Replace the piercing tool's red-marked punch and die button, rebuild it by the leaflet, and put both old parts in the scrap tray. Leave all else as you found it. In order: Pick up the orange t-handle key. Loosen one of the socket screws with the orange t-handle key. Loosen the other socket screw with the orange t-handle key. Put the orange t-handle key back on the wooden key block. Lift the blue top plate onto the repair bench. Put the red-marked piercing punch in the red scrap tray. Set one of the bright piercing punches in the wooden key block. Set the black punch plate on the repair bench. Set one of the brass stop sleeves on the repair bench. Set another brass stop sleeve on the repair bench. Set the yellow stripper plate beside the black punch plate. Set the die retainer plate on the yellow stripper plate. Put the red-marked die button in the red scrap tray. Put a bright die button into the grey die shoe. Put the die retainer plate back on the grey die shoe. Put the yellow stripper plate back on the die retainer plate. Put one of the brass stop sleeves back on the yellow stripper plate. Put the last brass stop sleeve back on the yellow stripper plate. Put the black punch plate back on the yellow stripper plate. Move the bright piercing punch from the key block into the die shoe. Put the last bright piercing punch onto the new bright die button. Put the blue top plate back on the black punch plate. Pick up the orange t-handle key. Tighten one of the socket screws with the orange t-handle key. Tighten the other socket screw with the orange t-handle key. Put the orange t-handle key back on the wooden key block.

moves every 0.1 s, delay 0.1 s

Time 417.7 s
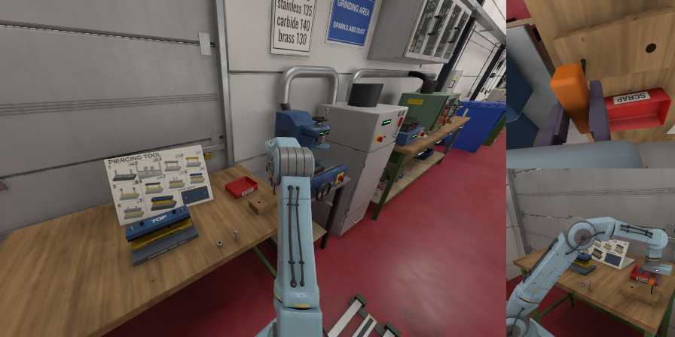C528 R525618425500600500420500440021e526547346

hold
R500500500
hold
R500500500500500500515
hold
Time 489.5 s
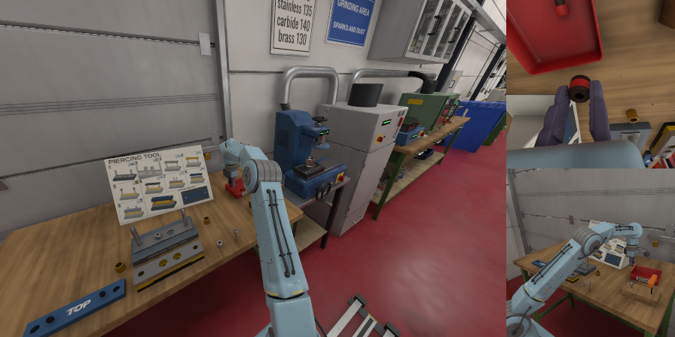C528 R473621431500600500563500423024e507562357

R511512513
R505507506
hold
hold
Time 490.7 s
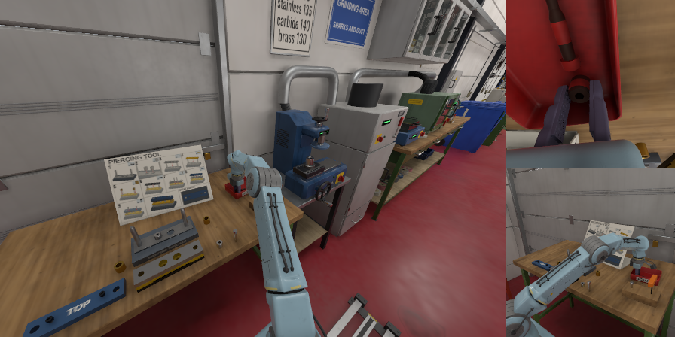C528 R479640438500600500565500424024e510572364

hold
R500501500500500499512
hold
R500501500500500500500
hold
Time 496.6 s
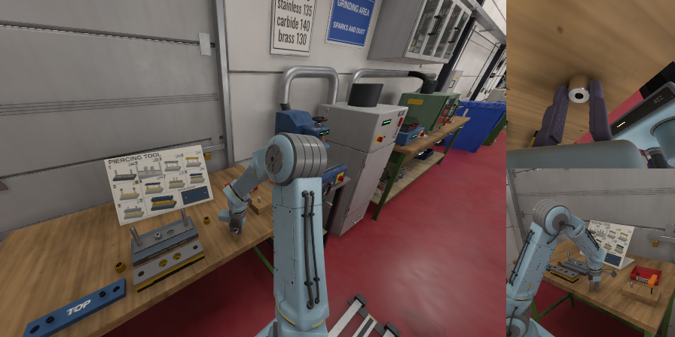C528 R486640372500600500598500479024e522532325

hold
hold
hold
hold
R499492500500501500500
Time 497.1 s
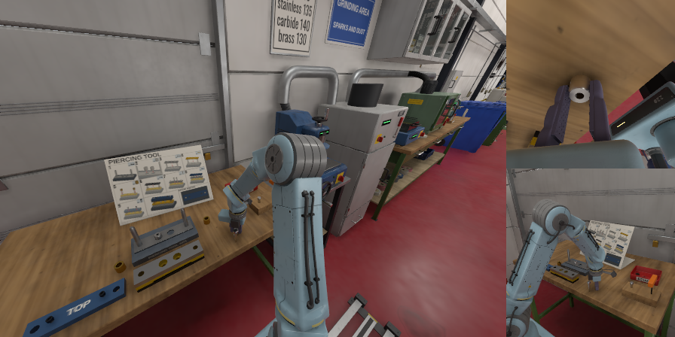C528 R486640372500600500598500479024e522532325

R497482500500502500500
R488471499500505500500
R477465497500509500500
R465466496500513500500
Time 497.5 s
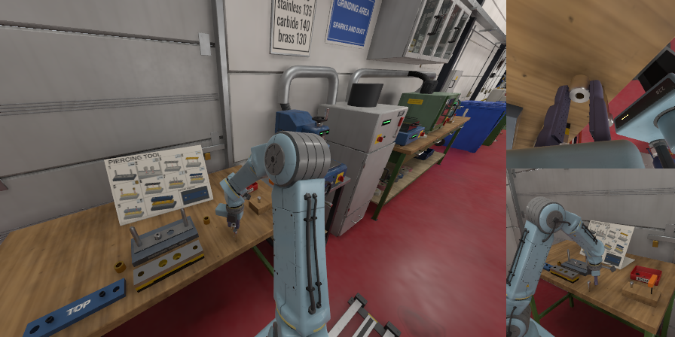C528 R482631372500600500596500473024e521530321

R458471495499517500500
R455476495499518500500
R454479494500518501500
R455481495500519501500
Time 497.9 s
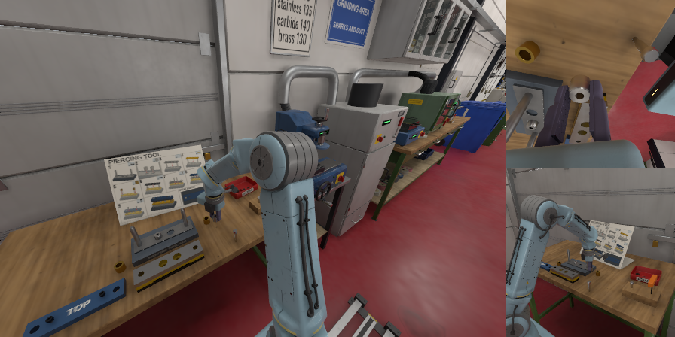C528 R467620370501600499588499453024e515529317

R454481495500519500500
R454481495500518500500
R455482495500518500500
R455484495500519501500
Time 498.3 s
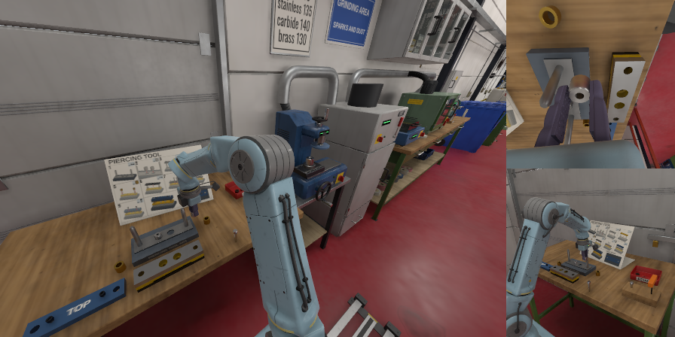C528 R444610367500600500569499427024e505531319

R455489494500518501500
R456504495500517500500
R461521496500515500500
R472535497500511500500
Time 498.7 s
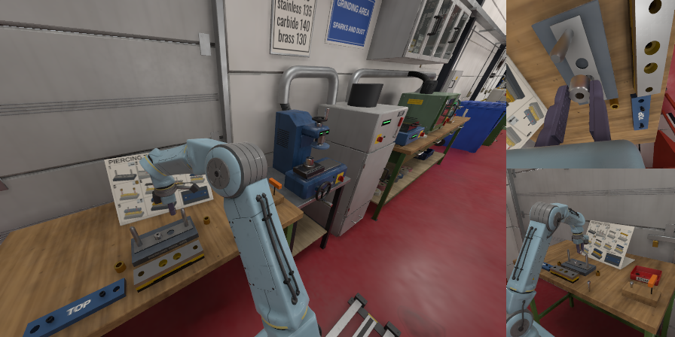C528 R425609364500600499547499412024e493536322

R485540498500507501500
R494534500
R498523501
R500511500501500500500
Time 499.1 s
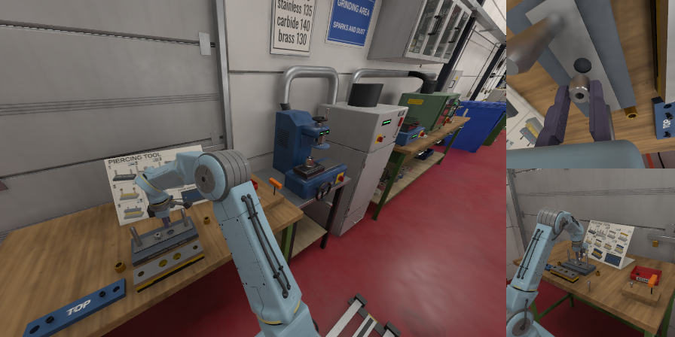C528 R419625363500600499539499408024e485542327

hold
hold
hold
R500508500
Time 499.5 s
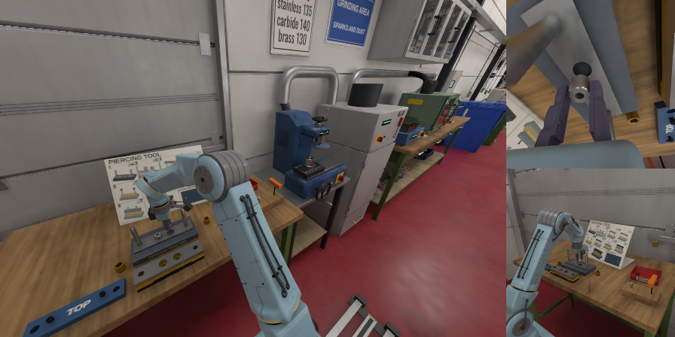C528 R419626363500600500539500408024e484543327

R500516500
R500520500
R500517500
R500510500
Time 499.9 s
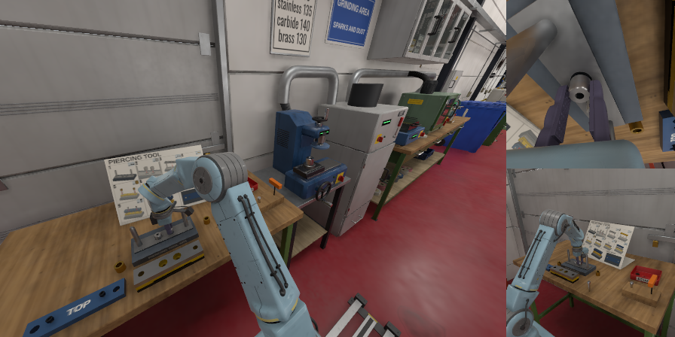C528 R419633363500600500539500408024e483544329

hold
hold
R500501500500500500510
hold
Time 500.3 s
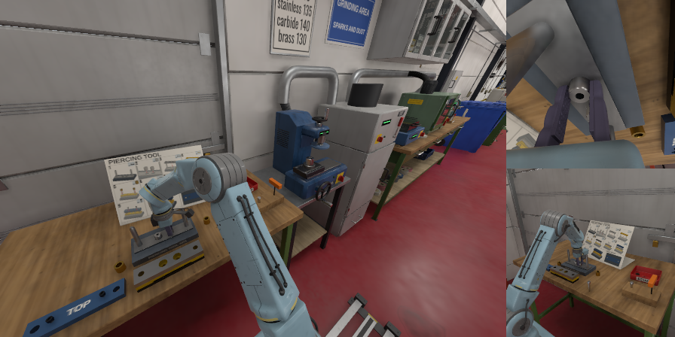C528 R419634363500600500539500408024e483545329

R500500500
R500499500
hold
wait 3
R500493499
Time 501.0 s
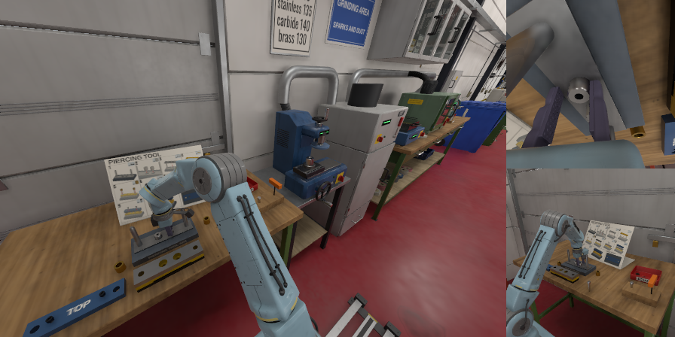C528 R419634363500600500539500408034e483545329

R501486497
R505482489500498500500
R510483480500497499532
R516488469500495500500
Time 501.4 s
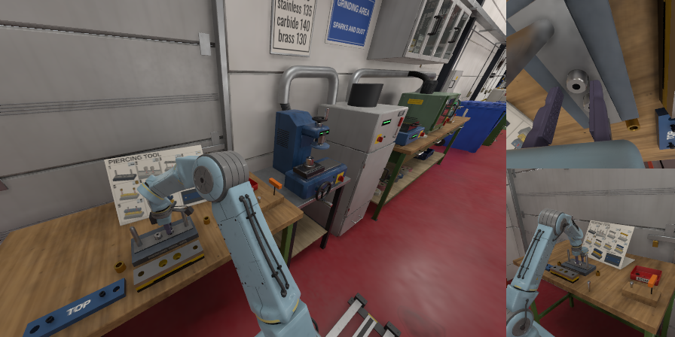C528 R420629361500600500540500408034e485542327

R519496461500493500500
R521500458500493500500e519482479
R520502458499494500500
R519503462499494500500
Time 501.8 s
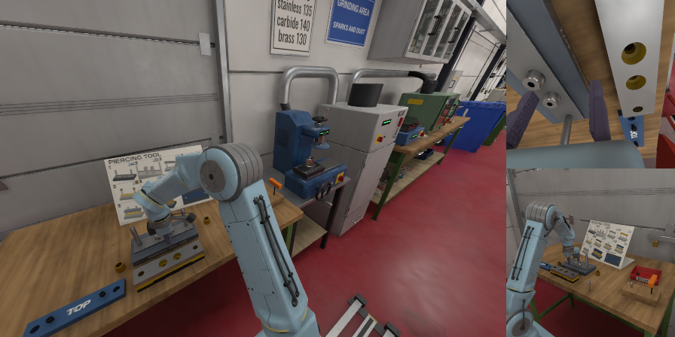C528 R426627348500600500547501412066e492534317

R516503466500494499500
R512502474500496500500
R508501483500497500500
R504500492
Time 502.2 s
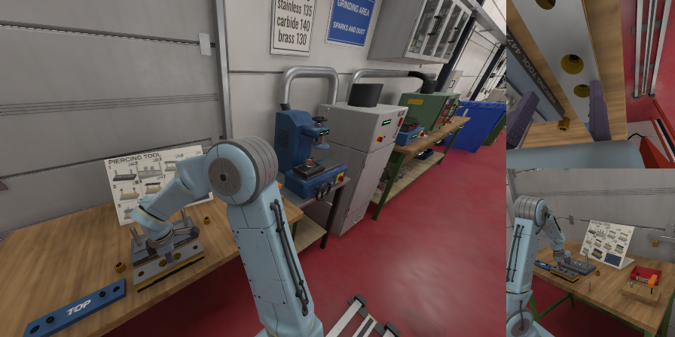C528 R435628332500600500555500416066e498529309

hold
hold
hold
hold
R500508501500500500497
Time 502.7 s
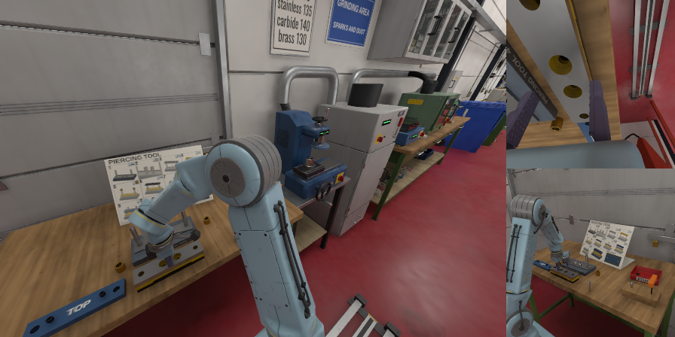C528 R436628329500600500556500417066e498528308

R499516501
R499519502
R499517502
R499511501
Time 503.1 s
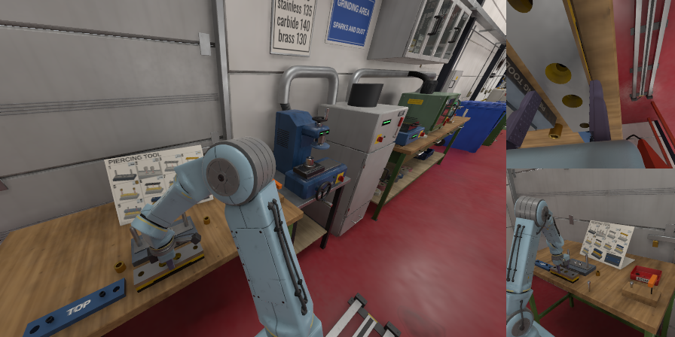C528 R436633329500600500556500417063e496530310

hold
hold
R500500501500500500460
R500500501500500500460
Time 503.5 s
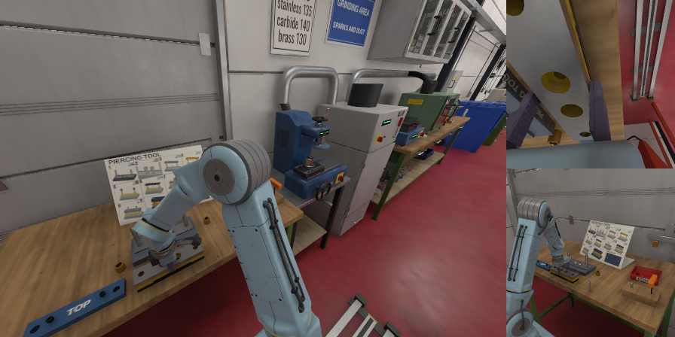C528 R436636330500600500556500417063e494531312

R500500500500500500460
R500500500500500500490
R500500500500500500490
R500500500500500500490
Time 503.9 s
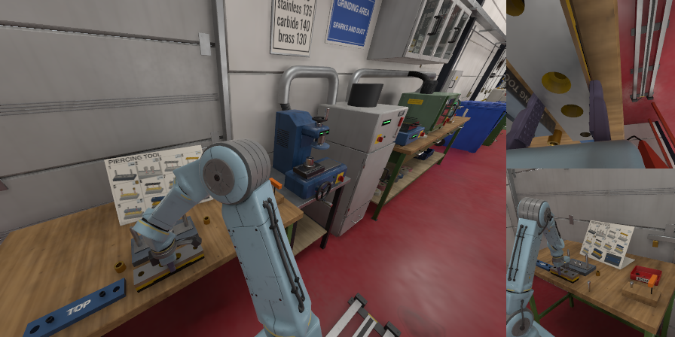C528 R436636330500600500556500417054e494531312

hold
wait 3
R500492500
R500482501
R497467505
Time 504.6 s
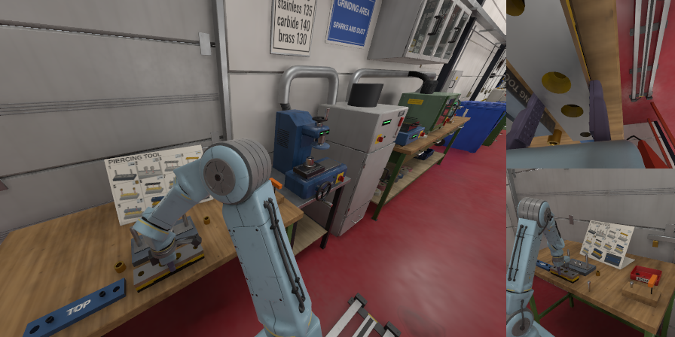C528 R436635330501600499556499417054e495531312

R494453509
R488450517
R483456525
R477465534
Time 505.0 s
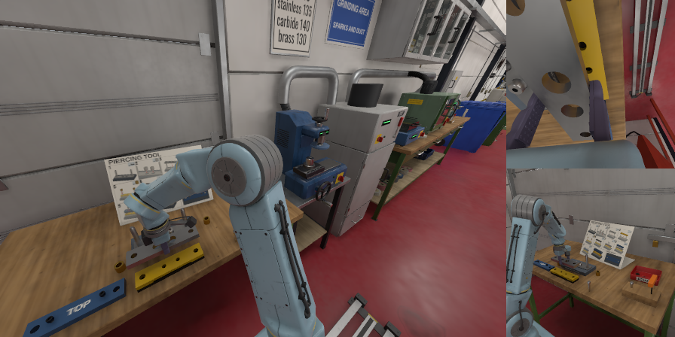C528 R432617335501600499556499417054e499528308

R475473538
R475481539
R477487536
R482493527
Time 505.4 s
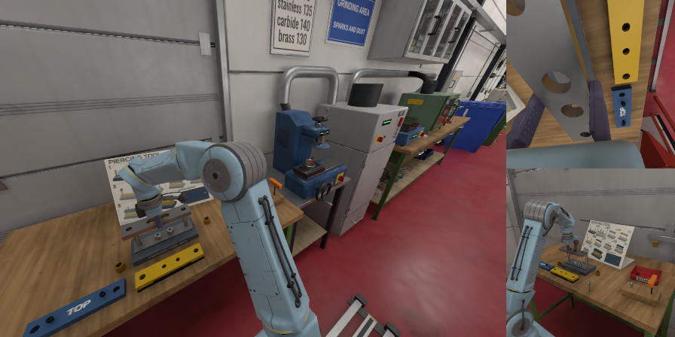C528 R421608351501600499556499417054e493533316

R489499516
R495500507
hold
hold
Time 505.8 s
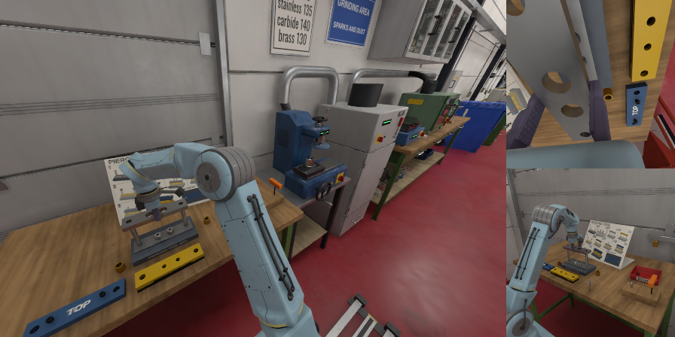C528 R417609357501600499556499417054e488538322

hold
hold
R500502499502499501500
R500508498
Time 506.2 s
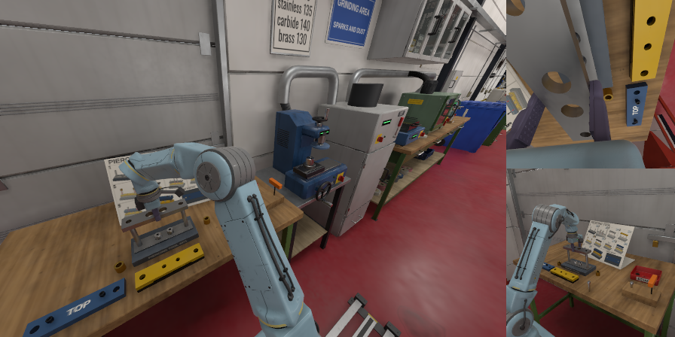C528 R417609357500600499556499417054e488538322

R500513499501500501500
R501516500
R500521499
R500524499
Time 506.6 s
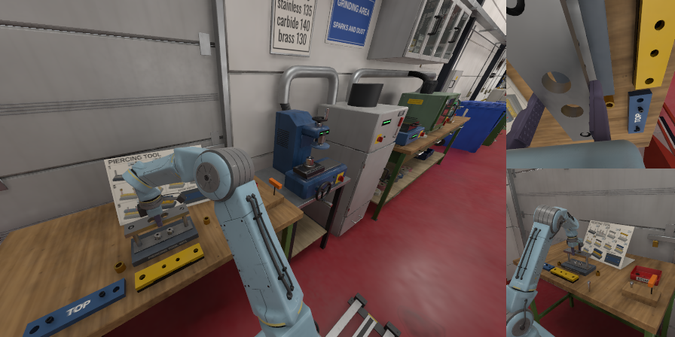C528 R417617357500600500557500418054e487539323

R500525499
R500524499
R500520499
R500515500
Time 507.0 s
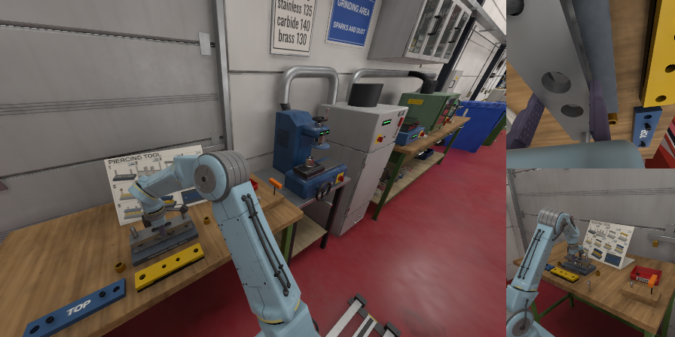C528 R417627357500600500557500418054e485542327

R500511500
R500509500
R500503499
hold
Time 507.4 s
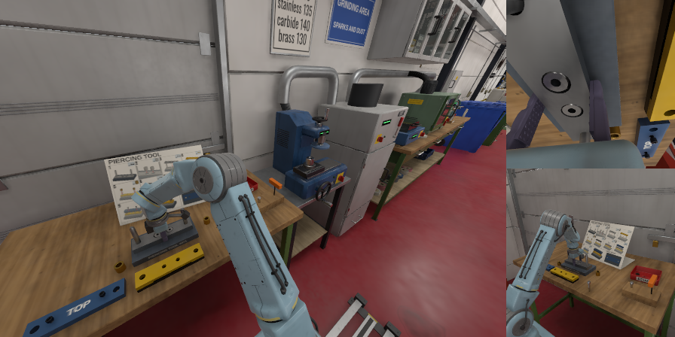C528 R417635357500600500557500418054e483545329

hold
R500501500500500500510
R500500500500500500509
hold
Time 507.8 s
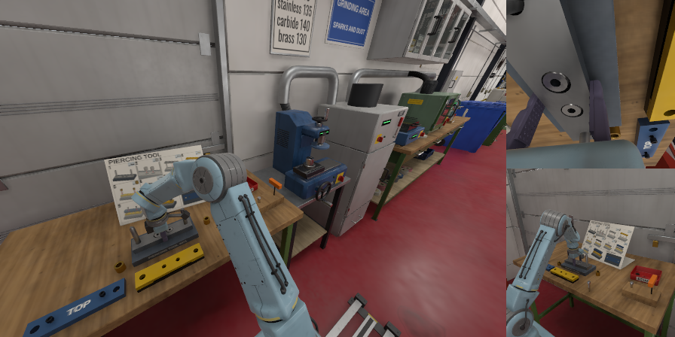C528 R417635357500600499557499418057e483545329

hold
hold
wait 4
R501501501
hold
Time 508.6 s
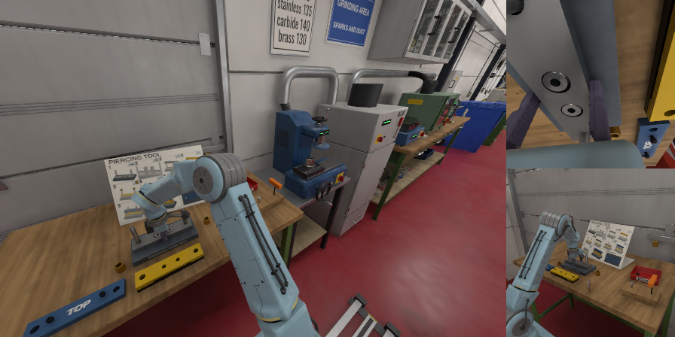C528 R417635357500600500557500418063e483545329

R500500500
hold
R500495500
R501488499
R505483492500500500503
